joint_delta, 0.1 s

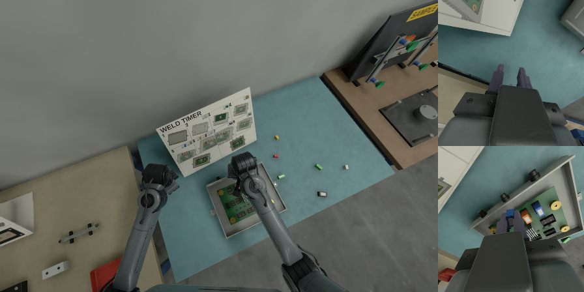R joints -1 2 -29 103 6 -100 23, 377 -74 936, 0 0 -100, 0 -100 0, 15. L joints -16 5 -10 116 8 -100 -44, 330 209 937, 0 0 -100, -73 -68 0, 32. Torso joints 607. Base. Camera 216 2 1714, 36 1 -93, 3 -100 0

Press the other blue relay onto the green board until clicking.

R476509481523470503460492 B500500500
